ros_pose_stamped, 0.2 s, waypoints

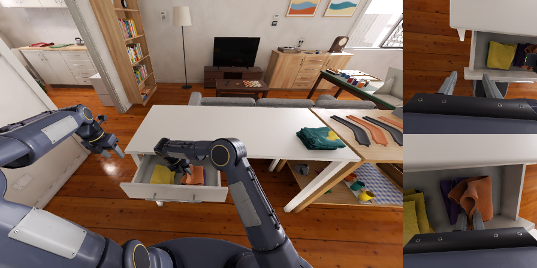R 457 97 783, 1 -44 -90, 0 -90 44, 10. L 417 410 961, 10 -9 -99, 0 -100 9, 56. Base. Camera 57 7 1427, 75 4 -66, 5 -100 0
right_pose: {position: {x: 0.4572, y: 0.0967, z: 0.7829}, orientation: {x: 0.974, y: 0.000, z: 0.003, w: 0.225}}
right_gripper: {position: 0.0099}
left_pose: {position: {x: 0.4166, y: 0.4096, z: 0.9612}, orientation: {x: 0.998, y: 0.003, z: 0.051, w: 0.043}}
left_gripper: {position: 0.0556}
base: {forward: 0.0000, left: 0.0000, turn_left: 0.000}

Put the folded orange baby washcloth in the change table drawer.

right_pose: {position: {x: 0.4573, y: 0.0937, z: 0.7711}, orientation: {x: 0.973, y: 0.001, z: 0.002, w: 0.233}}
right_gripper: {position: 0.0058}
left_pose: {position: {x: 0.4167, y: 0.4095, z: 0.9613}, orientation: {x: 0.998, y: 0.003, z: 0.051, w: 0.043}}
